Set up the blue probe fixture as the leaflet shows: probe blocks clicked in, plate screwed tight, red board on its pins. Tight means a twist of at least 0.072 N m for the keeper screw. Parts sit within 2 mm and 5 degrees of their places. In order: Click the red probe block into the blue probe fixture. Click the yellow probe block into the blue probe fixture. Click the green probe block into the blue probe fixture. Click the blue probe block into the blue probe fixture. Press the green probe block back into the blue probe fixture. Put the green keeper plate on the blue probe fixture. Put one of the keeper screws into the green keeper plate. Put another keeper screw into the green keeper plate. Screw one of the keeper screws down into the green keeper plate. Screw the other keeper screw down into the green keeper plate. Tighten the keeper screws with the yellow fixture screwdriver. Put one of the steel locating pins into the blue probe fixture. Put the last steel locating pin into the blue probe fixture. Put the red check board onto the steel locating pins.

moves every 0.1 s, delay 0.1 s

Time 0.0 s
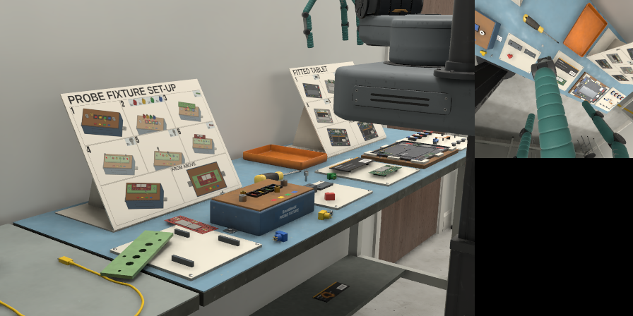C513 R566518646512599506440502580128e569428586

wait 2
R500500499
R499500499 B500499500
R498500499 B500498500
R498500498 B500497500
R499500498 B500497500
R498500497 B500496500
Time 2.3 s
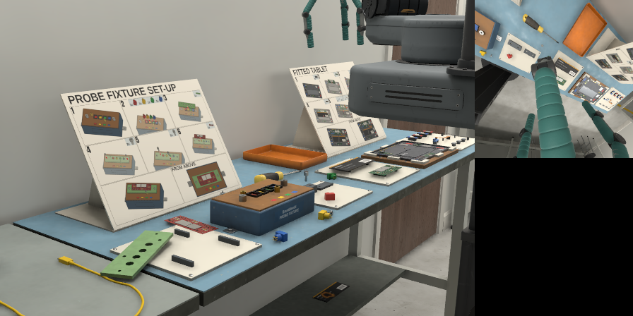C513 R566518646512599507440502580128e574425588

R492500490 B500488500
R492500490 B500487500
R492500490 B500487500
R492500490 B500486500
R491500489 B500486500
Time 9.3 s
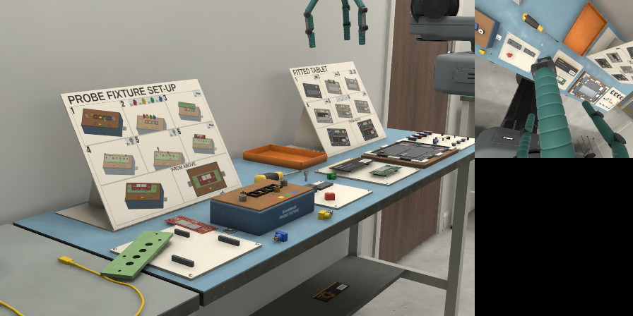C513 R567518647511599506440502580128e610422627

hold
R500502500
R500506500e500506500
R500512500e500513500
R500518500e501519500
R500522500e500521500
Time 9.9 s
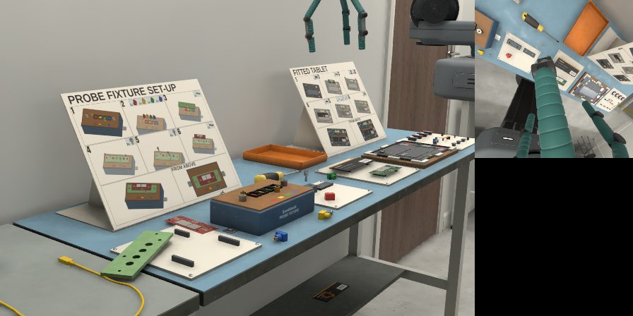C513 R567522647511599506440502580128e610425627

R500526500e498522500
R500526500e498521500
R500522500e500521500
R500520500e501521500
R500520500e501521500
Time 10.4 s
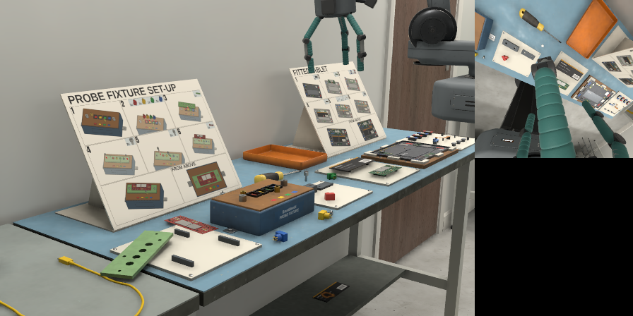C513 R567535647512599506440502580128e610436627

R500521500e500521500
R500520500e500521500
R500520500e500521500
R500521500e500521500
R500521500e500521500
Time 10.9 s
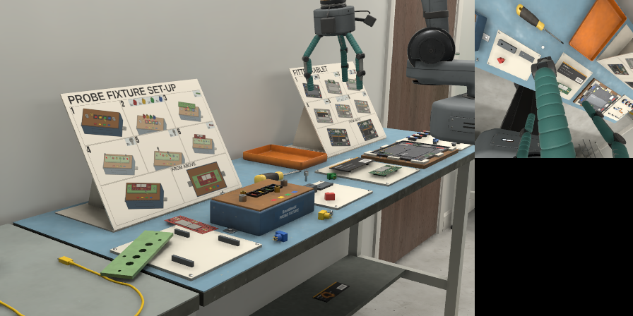C513 R567546647511599506440502580128e610447627

R500520500e500521500
R500520500e500521500
R500521500e500521500
R500521500e500521500
R500521500e500521500
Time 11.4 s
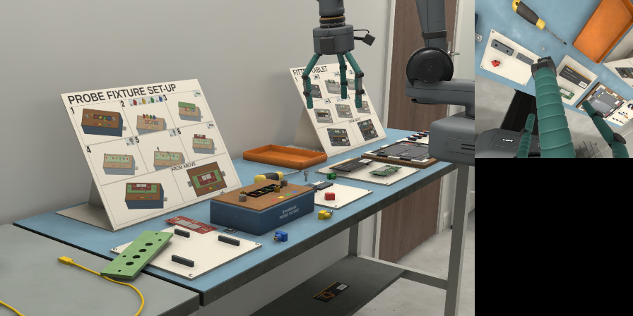C513 R567557647511599506440502580128e610459627

R500519500e501521500
R500515500e502521500
R500509500e502515500
R500504500
hold
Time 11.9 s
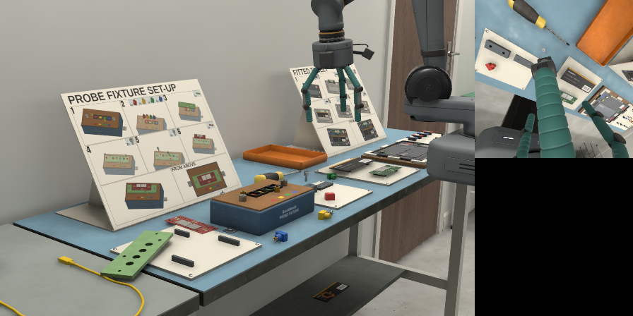C513 R567565647511599506440502580128e611469627

hold
hold
hold
R496507480500494501460
R492513459501488502460
R491516449501485503460
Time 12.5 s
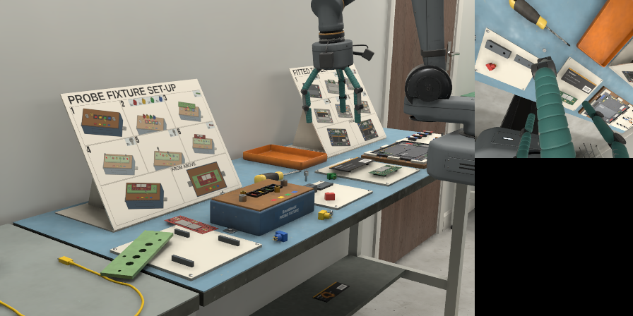C513 R566566644511599506437502578127e610469626

R490515451501485503460
R490515453501486502460
R490515452501486502460
R490516451501485503460
R491519454501485503460
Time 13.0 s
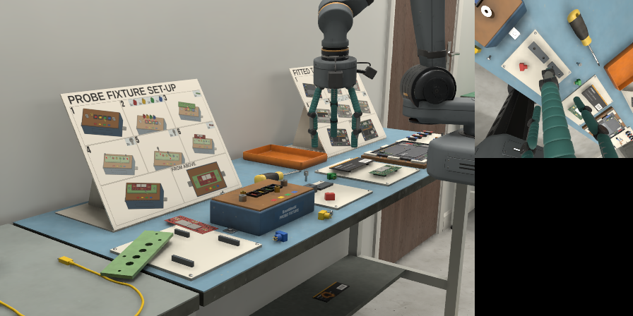C513 R561575617504599512419497558087e607469614

R493526462501487502464
R494532472501489501500
R497534484500493501500
R499530494
R500518500
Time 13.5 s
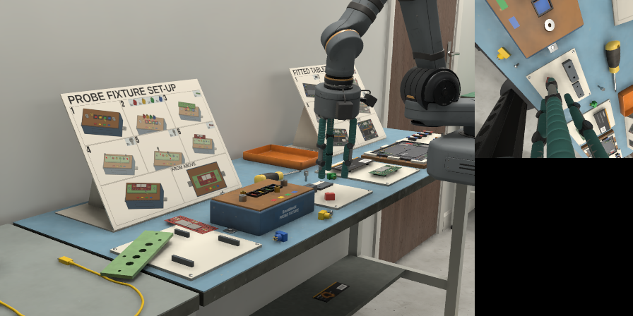C513 R558589599499599515408493539042e595472601

R500506501
hold
hold
R498508505500498500500
R496516508499497500500
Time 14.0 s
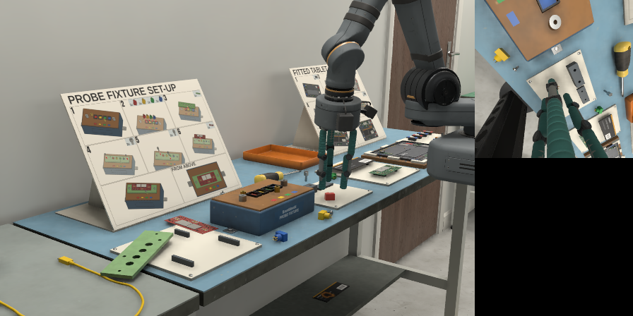C513 R558594599498599514408493539042e592473600

R497517508
R498513505
hold
R500502500
hold
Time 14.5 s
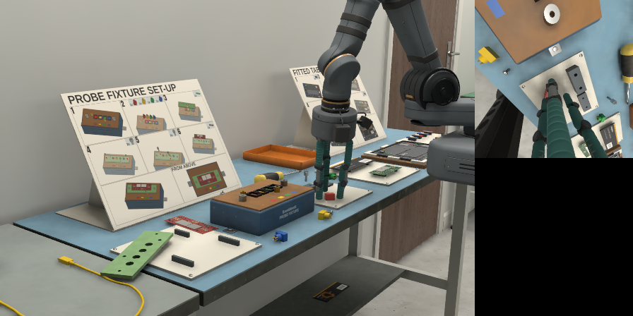C513 R557601602498599513407493536042e585476600

hold
R500500499501500500480
hold
hold
hold
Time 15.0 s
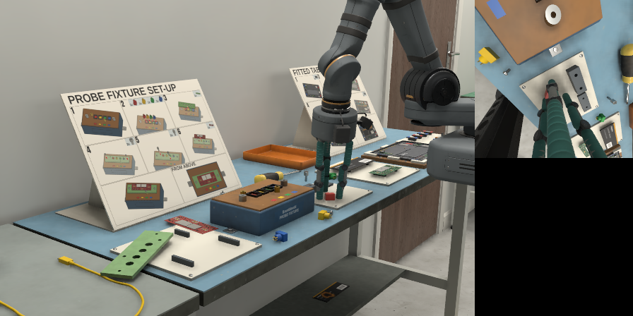C513 R557601601498599514407493536035e585476599

hold
R500497500500499501500
R499481499502497503500
R498466499504496505500
R498468498506495507500
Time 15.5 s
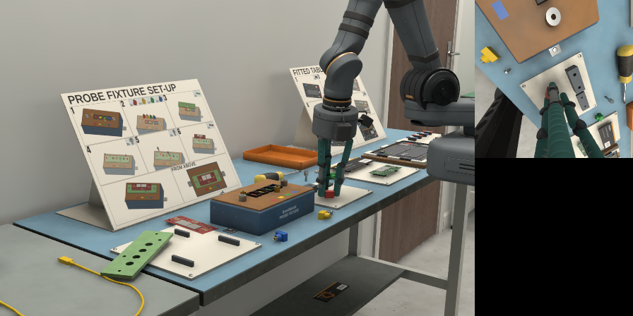C513 R556598601495599515407491534026e589474600

R496479497508493509500
R495484496510493509500
R495484495511492510500e516498496
R493482492514490512500e509500497
R490481490516489514500e502502490
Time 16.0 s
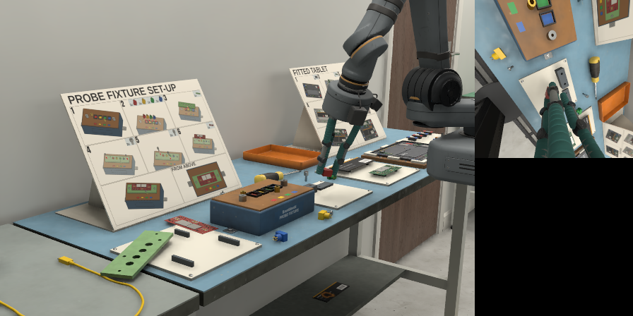C513 R554585599477593527406471520026e603470599

R487484484518488515500e494505473
R485488479520488516500e490511456
R483492476522488516500e489520441
R482495474523489515500e491529436
R483497473524490514500e494538433
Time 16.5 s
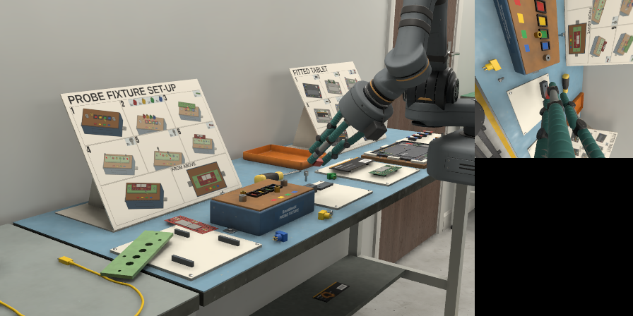C513 R547577591446569547418446485026e601475582

R484498473524491514500e497544433
R484499473525492514500e497550433
R484501475525493514500e495556435
R485508477525495513500
R487515481523496511500
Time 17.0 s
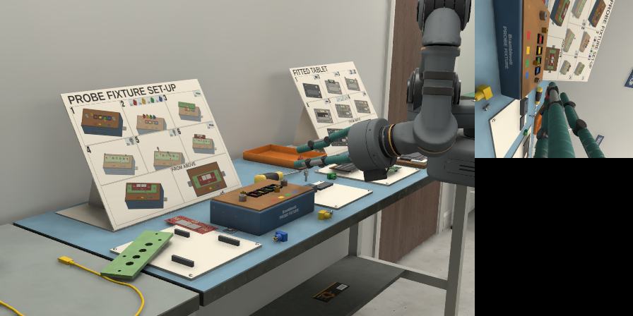C513 R538576576424527560438442447026e599499546

R492520489516498507500
R497522497507499503500
R500515501
hold
hold
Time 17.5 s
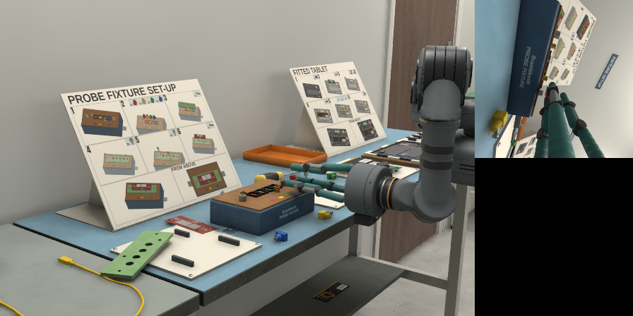C513 R535585570420503561447449432026e596525530

hold
R499503500
R499506500501500499500
R500507500
R500506501500500499500
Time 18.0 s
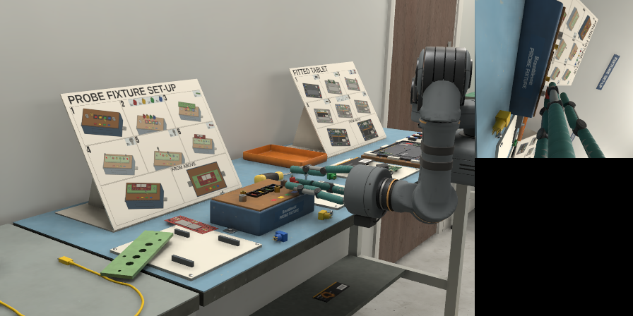C513 R535586570421504561446450432026e595525530

R500504501
hold
hold
hold
R500500500500500500510
R500500500500500500508
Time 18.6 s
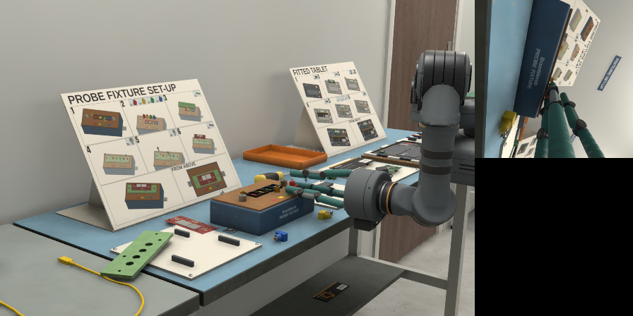C513 R535588570421504561446450432026e595526530

hold
hold
R501496499497500498500
R503490497493500494500
R503488498487501489500
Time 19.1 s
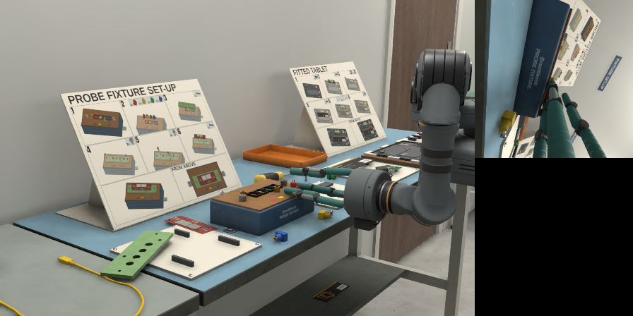C513 R535588570421506561445450433035e595524531

R500492500482502485500
R497496502479502483500
R497498503479503482500
R497498503480504482500
R497498502480504482500
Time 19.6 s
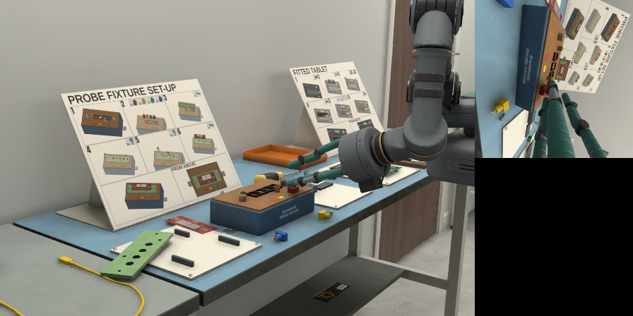C513 R535584570429546554429449451035e595495550

R497499502479504481500
R498498502480505481500
R498497502480505481500
R499497501481505481500
R498497502481506480500
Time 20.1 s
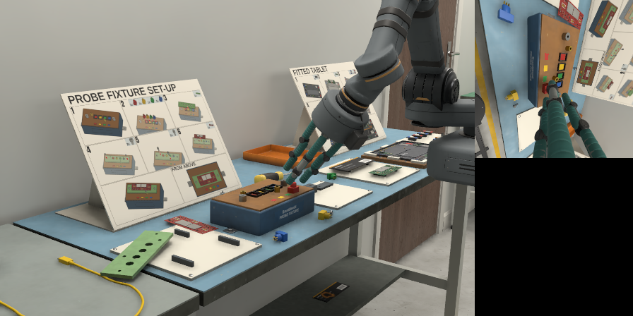C513 R534582571456583535411463475035e592479578

R498498501481506480500
R498497501482506479500
R500497501482506479500
R500498500485505483500
hold
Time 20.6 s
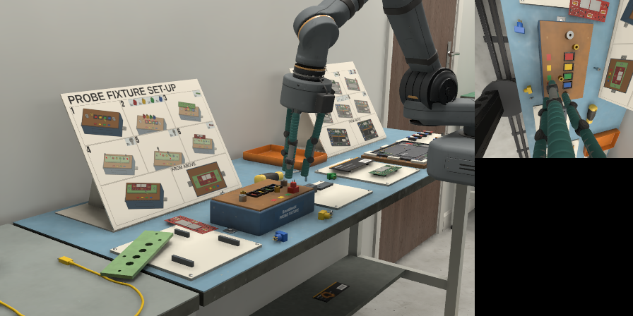C513 R533580572492599507400493493035e583479593

R501501499
R502500499500500499500
R501500500
hold
hold
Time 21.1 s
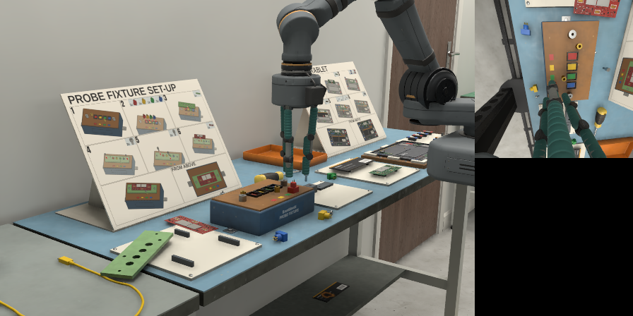C513 R533580572500600500400500495035e580480595

R500508500500500501487
R500516501
R500517501
R500512500
R501506500
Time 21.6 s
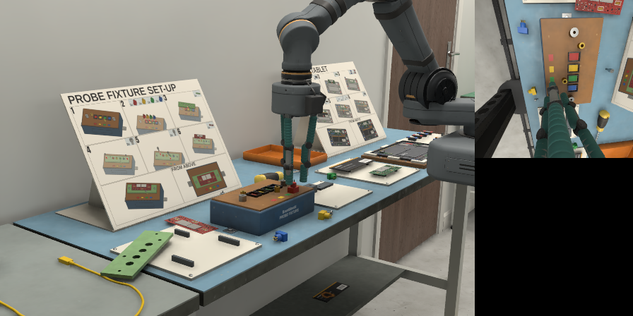C513 R533585572500600500400500496024e578481595

hold
R500500500
hold
R500500500500500500488
R500500500
R499501499
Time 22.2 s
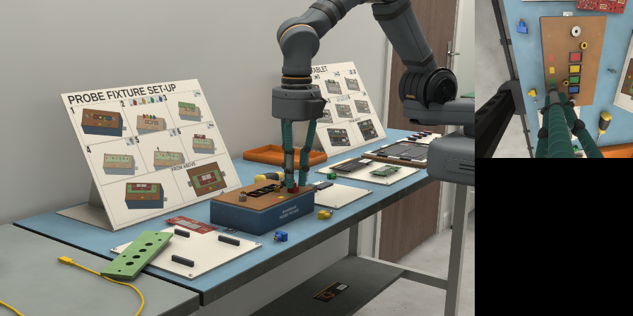C513 R533587572500600500400500496021e578482595

hold
hold
hold
R500499500
R500493500
R501487501
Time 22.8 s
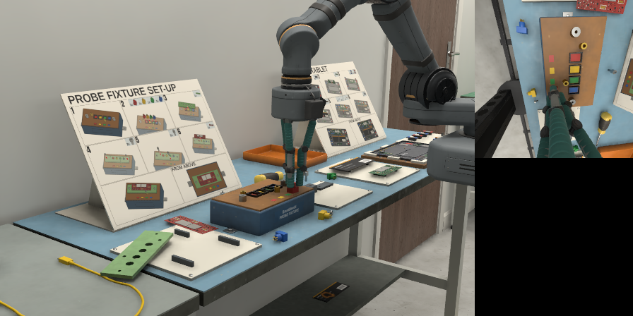C513 R533586572500600500400500496012e578482595

R501489501
hold
hold
hold
R491500497500518500500
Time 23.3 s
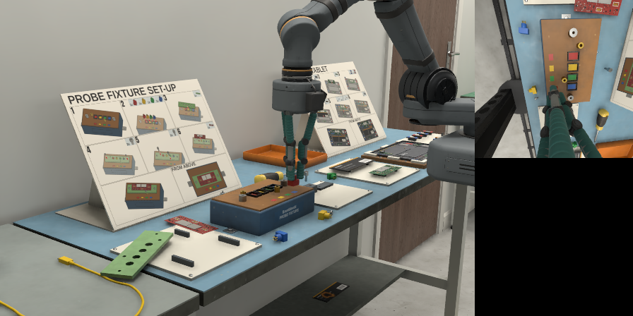C513 R533583572499600500400499496012e579481596

R482500494500537500500
R478501492500544500500
R478501492500543500500
R479500493500543500500
R479500493500544501500
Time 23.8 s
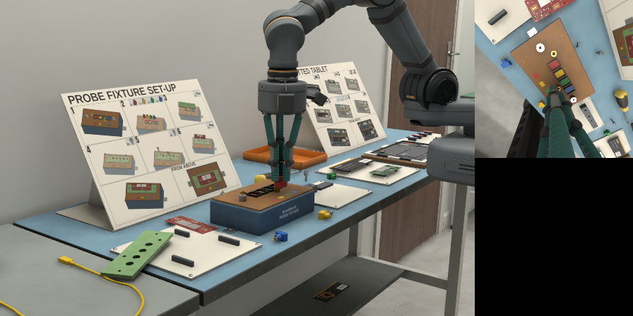C513 R525583569500600500415500552012e573485591

R478500493500544501500
R479501493500542501500
R482504494500536501500
R486507495500529501500
R492506497500517501500
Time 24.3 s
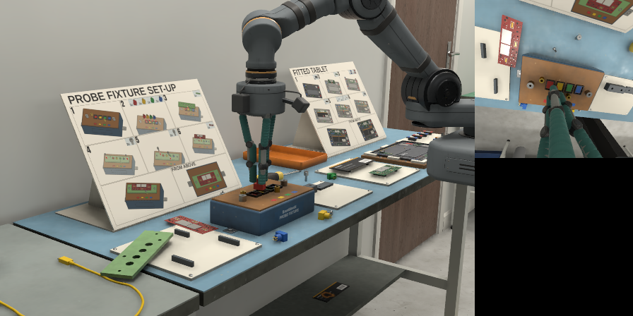C513 R514584565500600500476500597012e566491586

hold
hold
hold
R499500500500499500500
R499501500
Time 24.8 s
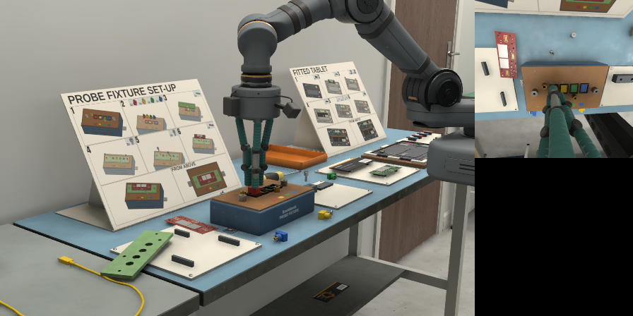C513 R512585565499600500491500600012e564493585

R500502500500499500500
R501503500
R500503500
R500503500
R500502500
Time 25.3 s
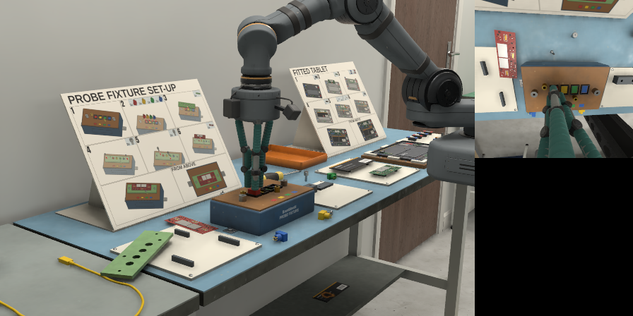C513 R512586565499600500490500599012e564493585

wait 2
R500504500
R500507500
R500510500
R500513500
hold
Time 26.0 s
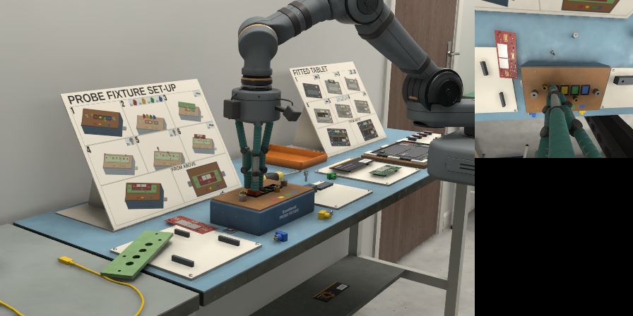C513 R512587565499600500489500599013e564493585

hold
R500505501
R500501501
R500499501
R500497500
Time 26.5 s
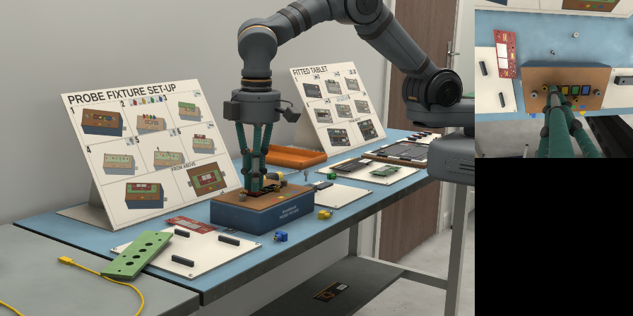C513 R512587565499600500489500599012e564493585

hold
hold
R500498501500500500507
R500499501
hold
R500500500
